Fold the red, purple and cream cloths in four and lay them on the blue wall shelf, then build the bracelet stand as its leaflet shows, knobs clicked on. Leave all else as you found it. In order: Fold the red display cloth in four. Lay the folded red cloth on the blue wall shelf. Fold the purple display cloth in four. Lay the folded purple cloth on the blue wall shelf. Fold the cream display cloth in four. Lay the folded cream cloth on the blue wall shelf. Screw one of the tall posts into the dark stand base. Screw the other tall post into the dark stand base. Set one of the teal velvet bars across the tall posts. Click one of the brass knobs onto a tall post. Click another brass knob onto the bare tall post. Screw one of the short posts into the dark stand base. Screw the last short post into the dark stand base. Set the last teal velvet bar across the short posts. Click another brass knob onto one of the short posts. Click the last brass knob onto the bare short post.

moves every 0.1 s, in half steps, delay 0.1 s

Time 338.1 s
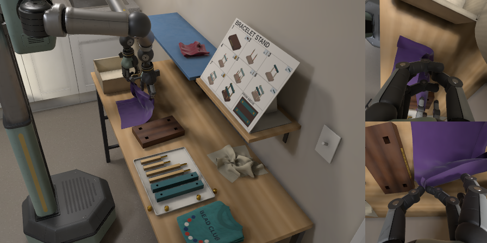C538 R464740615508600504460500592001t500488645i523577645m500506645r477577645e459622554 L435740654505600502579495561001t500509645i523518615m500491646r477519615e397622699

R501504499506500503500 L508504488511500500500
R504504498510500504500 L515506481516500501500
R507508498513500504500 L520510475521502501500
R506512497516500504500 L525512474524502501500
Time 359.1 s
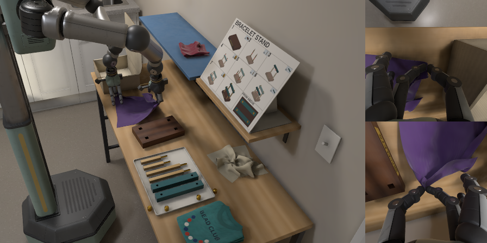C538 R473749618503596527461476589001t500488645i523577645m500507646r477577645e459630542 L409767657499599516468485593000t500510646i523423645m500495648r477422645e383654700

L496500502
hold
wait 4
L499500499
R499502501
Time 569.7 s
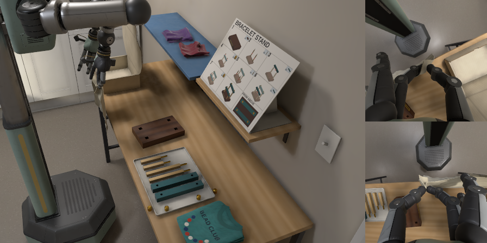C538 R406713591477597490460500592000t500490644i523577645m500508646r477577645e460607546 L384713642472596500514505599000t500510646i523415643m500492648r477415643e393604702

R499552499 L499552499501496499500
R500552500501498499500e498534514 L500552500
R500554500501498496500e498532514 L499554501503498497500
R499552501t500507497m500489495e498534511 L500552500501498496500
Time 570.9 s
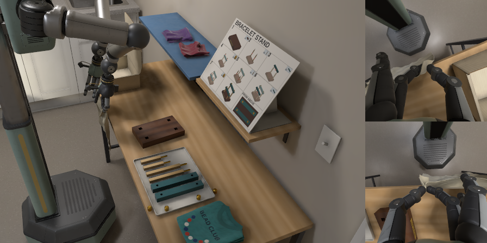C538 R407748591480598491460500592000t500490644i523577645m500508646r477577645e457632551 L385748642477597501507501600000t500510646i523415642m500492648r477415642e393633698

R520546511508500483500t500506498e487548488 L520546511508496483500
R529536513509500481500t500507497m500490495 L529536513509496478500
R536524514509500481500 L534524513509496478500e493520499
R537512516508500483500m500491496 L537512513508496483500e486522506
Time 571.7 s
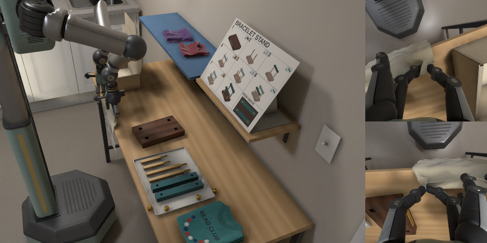C538 R421760598504600502460500592000t500490644i523577645m500508646r477577645e455643548 L399760648500599512500488599000t500510646i523415642m500492648r477415642e390644698

R533500515505500489500 L533498515505498489500
R522498509 L522498509503498491500
R511498505501498496500 L513498507
R503498503 L503498503501500499500
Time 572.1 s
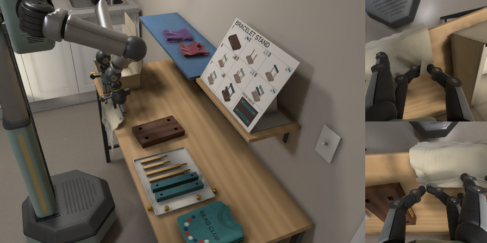C538 R429760601512599505461500592000t500490644i523577645m500508646r477577645e455643548 L407760651508599515498486599000t500510646i523415642m500492648r477415642e390643698

R499498501501500499500 L500498500
hold
hold
hold
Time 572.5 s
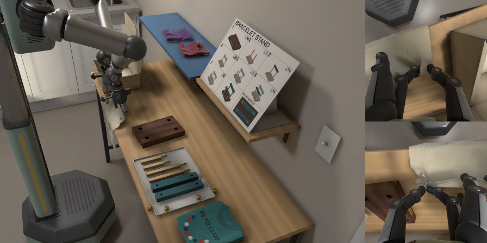C538 R430760602513599506460500592000t500490644i523577645m500508646r477577645e455642548 L408760652509598515498485599000t500510646i523415642m500492648r477415642e390643698

hold
hold
R497500500 L497500500
hold
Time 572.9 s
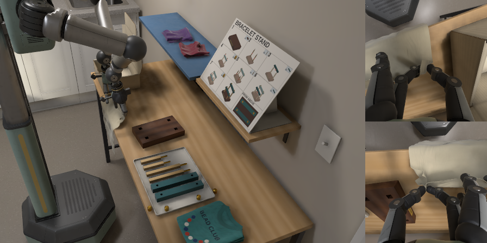C538 R430760602513599506460500592000t500490644i523577645m500508646r477577645e455642548 L408760652509598515498485599000t500510646i523415642m500492648r477415642e390643698

hold
hold
hold
hold
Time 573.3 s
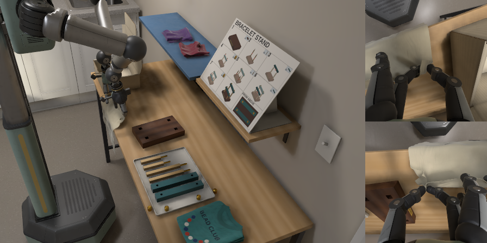C538 R429760602513599506460500592000t500490644i523577645m500508646r477577645e455643548 L408760652508598515498485599000t500510646i523414642m500492648r477414642e390643698

hold
hold
hold
hold
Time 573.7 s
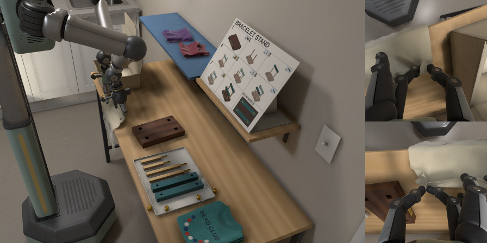C538 R429760602513599506460500592000t500490644i523577645m500508646r477577645e455643548 L408760652508598515498485599000t500510646i523414642m500492648r477414642e390643698

hold
hold
hold
hold
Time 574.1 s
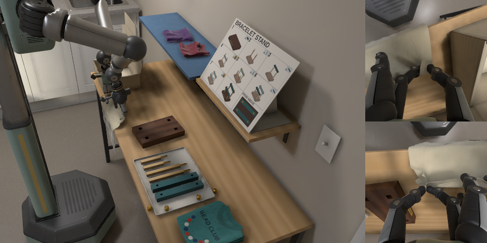C538 R429760602513599506460500592000t500490644i523577645m500508646r477577645e455643548 L408760652508598515498485599000t500510646i523414642m500492648r477414642e390643698

hold
R501498501 L501498501
R506498503 L506498503500500497500
R514496505500500497500 L513498507503500494500
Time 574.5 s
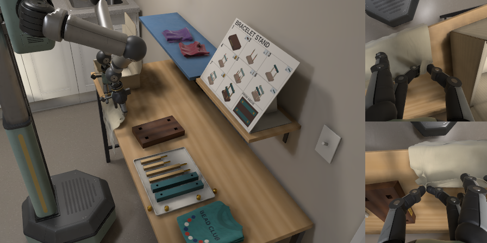C538 R430760602513599506460500592000t500490644i523577645m500508646r477577645e455643548 L408760652508598515498485599000t500510646i523414642m500492648r477414642e390643698

R522496509501500496500 L519496509503498491500
R530496515501500496500 L529494510504498490500
R536494517503500494500 L536494514504500487500
R537492519503500494500e505486510 L537494516505500486500
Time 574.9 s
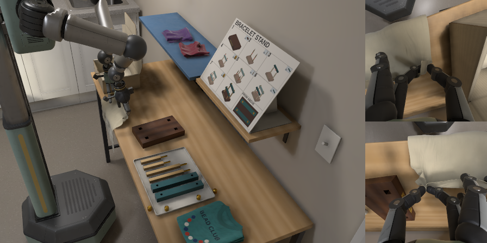C538 R434760604515599506460500592000t500490644i523577645m500508646r477577645e455642548 L412760654514598517496483598000t500510646i523414642m500492648r477414642e390642698

R537490519503500494500 L537492519505498486500
R537490519 L539490517504498487500e506490497
R539490517501500496500 L539490517505498489500e507488498
R543488519 L542490517505498489500e506492497
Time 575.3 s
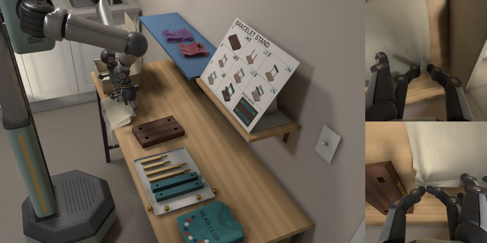C538 R443758608518598508460500592000t500490644i523577645m500508646r477577645e456639550 L421758658523595521493480598000t500510646i523414642m500492648r477414642e390641699

R544488520503500497500 L542490520502498489500e503488503
R544486520503500497500 L542486520502500489500e503486503
R537484516501500496500 L537484519504500490500
R527480512 L527482512504498490500
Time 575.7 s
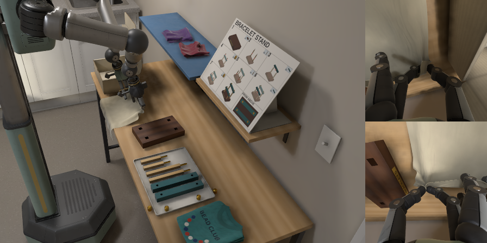C538 R453756612520597509460500592000t500490644i523577645m500508646r477577645e456637551 L431756663530592523491478597000t500510646i523414642m500493648r477414642e391638699

R517478508 L516478507503498491500
R507470504501500499500 L507470501
R503460500 L504460501500498497500
R501452499 L501452501
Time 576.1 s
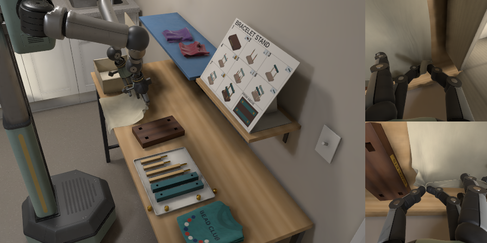C538 R458751615522597510460500592000t500490644i523577645m500508646r477577645e457634551 L436751665535590525489477597000t500510646i523414642m500493648r477414642e391636700

R500450500 L500448500500498500500
R497450500e506468500 L500450500499498501500e503468508
R497454497499500501500 L499454499497498503500e503468506
R496454496497500503500 L494454497496498504500
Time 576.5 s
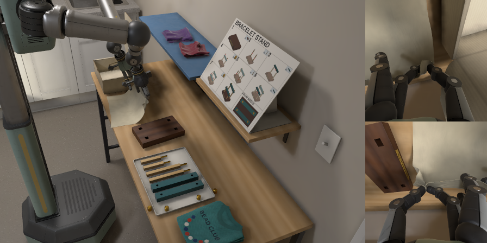C538 R458741615522597510460500592000t500490644i523577645m500508646r477577645e459627549 L436741665535590525487478597000t500510646i523414642m500493648r477414642e391630703

R491456495 L490456496495496506500
R489462495497500503500 L489462498496498504500
R490470496 L490470496497498503500
R491480497 L493480496497498503500
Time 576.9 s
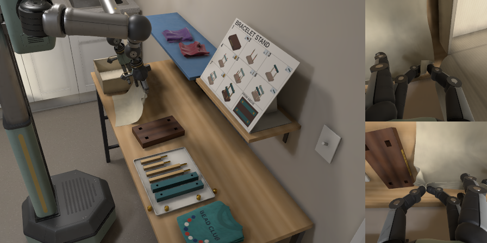C538 R457732614520598509460500592000t500490644i523577645m500508646r477577645e460621548 L435732665532592523486481597000t500510646i523414642m500492648r477414642e390624705

R494488497 L496486499
hold
R499496499500500503500
hold
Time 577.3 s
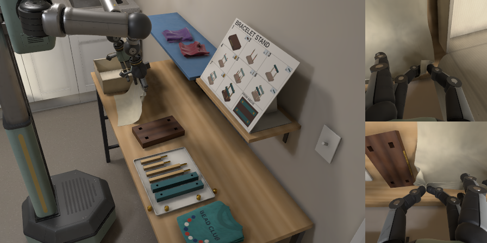C538 R456729614520598508460500592000t500490644i523577645m500508646r477577645e460620547 L434729664530593522486482597000t500510646i523414642m500492648r477414642e389622706

hold
hold
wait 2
R499502499501502499500 L499500499
R500504500 L501504499
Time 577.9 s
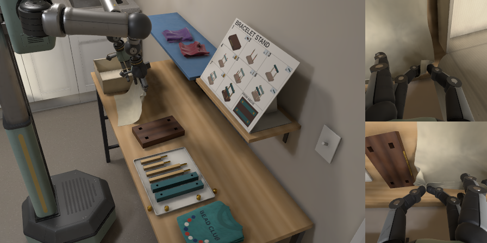C538 R456729614519598508460500592000t500490644i523577645m500508646r477577645e460620547 L434729664530593522486482597000t500510646i523414642m500492648r477413642e389622706

R500510500 L506510500501498496500
R501516501501502499500 L509516503503498491500
R503522500501504499500 L511522502502496489500
R503526500503506497500 L513526504502496489500
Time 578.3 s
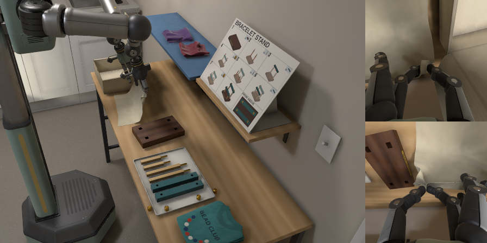C538 R457732614520598509462499592000t500490644i523577645m500508646r477577645e460622547 L436732665533591523484481597000t500510646i523414642m500492648r477414642e390624705

R501530501503506497500 L514528502502496486500
R500530500503506497500 L513530504502496486500e503520491
R499532499503504497500 L510532504502496489500
R497532497503504497500e496518507 L510532504502498489500
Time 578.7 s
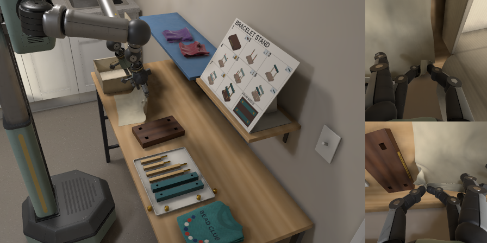C538 R458739615522597510466498594000t500490644i523577645m500508646r477577645e459626548 L440739666541587526479481596000t500510646i523413642m500492648r477413642e390629704

R496536496503506497500 L509536503500498489500
R494536497503506497500 L509536503498496490500
R490532496503506497500 L503532503500496492500
R489524495503504497500 L501524501498498493500e489524503
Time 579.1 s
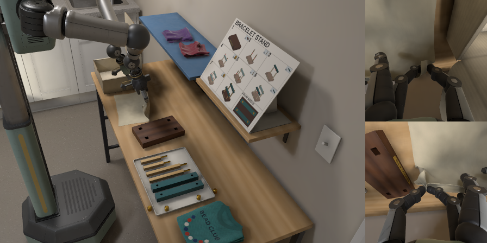C538 R457747614524596510470498595000t500490644i523577645m500508646r477577645e458631549 L442747667546584528475482595000t500510646i523413642m500492648r477413641e389635702

R480516492503504497500t500506498 L490516499499498499500e483524509
R471510492503504497500 L479510496497498503500e482522508
R464508491503502497500t500508497m500488495 L469506492499498504500
R459508489503502497500t500507497m500489495 L463506490497498506500
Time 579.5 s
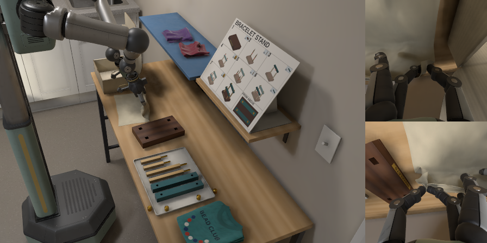C538 R452750613526596511473496596000t500491644i523577645m500508646r477577645e457635549 L439751666546584527474483595000t500510646i523413642m500492648r477413641e387640704

R457506487503502497500t500506498m500490496 L463504490497498506500
R460506487503502497500 L463504490499498507500
R461506488e495510509 L466504493499496507500
R463504490500502497500t500506497 L467504491499496507500
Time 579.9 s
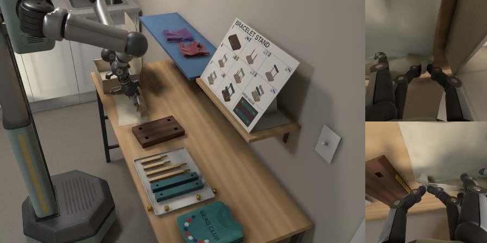C538 R444752611528595513474495596000t500491645i523577645m500509646r477577645e456639548 L431752664542587527474483595000t500510646i523413642m500492648r477413641e384642705

R464504491501502496500 L469504492499498507500
R463506490t500507497m500488495 L469504492499498507500
R464506488501500499500t500506497m500489495 L467506491499496507500e503508494
R466506487501500499500 L467506491500496508500
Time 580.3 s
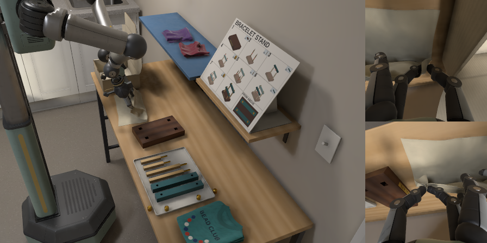C538 R436753609530594513475494597000t500491644i523577645m500509646r477577645e455642550 L425753662537589526473483595000t500510646i523413642m500492648r477413641e383644705

R466508487t500507497m500488495 L470506491499498510500
R466510490 L470510491499498510500
R467514491t500508496i500501500m500485493e490516513 L470514491499498510500
R467518491t500510495m500483492e490516513 L471514492500498511500
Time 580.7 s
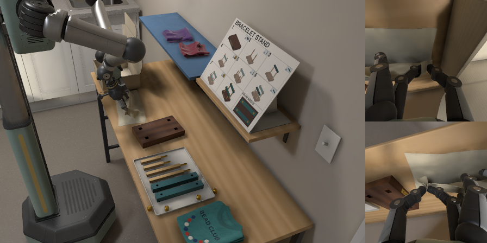C538 R429756607531594514475494597000t500491644i523577645m500509646r477577645e453646551 L418756660530592526473482595000t500510646i523413642m500492648r477412641e383646703

R474516492t500511495m500481491 L476512494499498510500
R481512493t500513494m500479489 L481510493499498507500
R486508495t500514493m500477488 L487508496500498506500
R490506496 L491504497
